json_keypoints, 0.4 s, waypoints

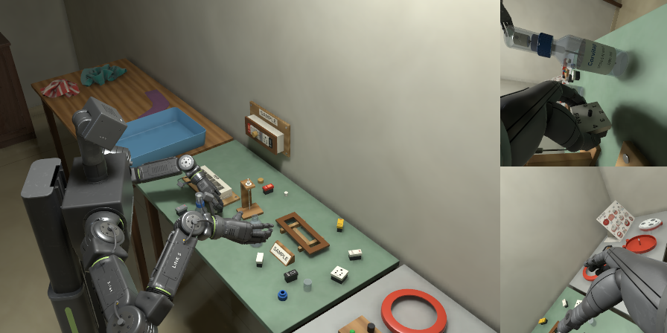R 494 -213 405, 58 72 -37, 75 -65 -9, 81, tips 13 -10 103, 18 89 104, 3 90 105, -11 90 102, -24 88 86. L 407 330 54, 56 -7 -83, -14 98 -17, 37, tips 13 -14 104, 19 -64 106, 5 -63 105, -9 -35 47, -18 -35 43. Base. Camera 365 -1383 1378, 9 83 -56, 99 -13 -4
{"right": {"points": [424.3, -299.5, 449.7, 456.6, -180.0, 409.8, 532.2, -245.7, 400.9], "thumb": [12.5, -10.4, 103.3], "index": [17.7, 89.0, 104.3], "middle": [3.3, 89.6, 105.3], "ring": [-10.5, 89.9, 102.2], "little": [-23.6, 87.9, 85.7]}, "left": {"points": [340.6, 338.3, 153.8, 403.5, 358.0, 49.6, 411.2, 302.4, 59.4], "thumb": [12.9, -14.0, 104.4], "index": [19.5, -64.3, 105.5], "middle": [5.1, -62.9, 105.1], "ring": [-8.7, -35.1, 47.4], "little": [-18.3, -35.1, 43.2]}, "base": [0.0, 0.0, 0.000]}

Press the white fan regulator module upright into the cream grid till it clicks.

{"right": {"points": [424.0, -299.4, 449.9, 456.4, -179.9, 409.9, 532.0, -245.6, 401.1]}, "left": {"points": [324.9, 373.7, 162.2, 370.4, 373.2, 49.1, 390.4, 339.9, 65.1], "thumb": [14.0, -32.9, 100.6], "index": [18.7, -54.9, 104.2], "middle": [5.4, -53.4, 103.0], "ring": [-8.9, -35.3, 47.1], "little": [-17.9, -34.3, 43.7]}}
